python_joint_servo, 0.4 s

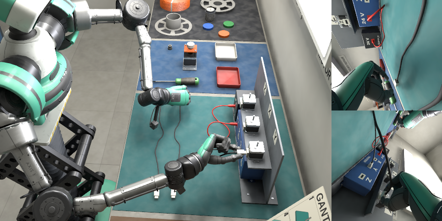R joints 35 38 -38 86 121 -16 -158, 662 -145 1003, 99 7 -9, -7 100 5, 4, tips 15 33 124, 16 59 126, 7 44 64, -10 42 57, -22 41 52. L joints 89 29 -120 104 30 -103 69, 475 214 898, 1 81 -59, -100 0 -1, 14, tips 15 -26 124, 15 -67 125, 7 -44 75, -10 -40 66, -21 -39 60. Torso joints 309. Base. Camera 499 -865 1840, -6 73 -68, 100 7 0
right.servo_j([0.603, 0.668, -0.656, 1.507, 2.106, -0.272, -2.757])
right.gripper.move(0.004)
right.move_thumb(0.015, 0.033, 0.124)
right.move_index(0.016, 0.059, 0.126)
right.move_middle(0.007, 0.044, 0.064)
right.move_ring(-0.010, 0.042, 0.057)
right.move_little(-0.022, 0.041, 0.052)
left.servo_j([1.551, 0.500, -2.095, 1.823, 0.523, -1.804, 1.199])
left.gripper.move(0.014)
left.move_thumb(0.015, -0.026, 0.124)
left.move_index(0.015, -0.067, 0.125)
left.move_middle(0.007, -0.044, 0.075)
left.move_ring(-0.010, -0.040, 0.066)
left.move_little(-0.021, -0.039, 0.060)
torso.move(0.309)
base.move(0.000, 0.000, 0.000)

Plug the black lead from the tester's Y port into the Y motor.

right.servo_j([0.635, 0.678, -0.682, 1.491, 2.105, -0.283, -2.718])
right.gripper.move(0.000)
right.move_thumb(0.021, 0.074, 0.102)
right.move_index(0.024, 0.020, 0.101)
right.move_middle(0.007, 0.044, 0.065)
right.move_little(-0.021, 0.041, 0.052)
left.servo_j([1.551, 0.499, -2.095, 1.821, 0.523, -1.803, 1.199])
left.move_thumb(0.014, -0.026, 0.125)
left.move_index(0.015, -0.067, 0.126)
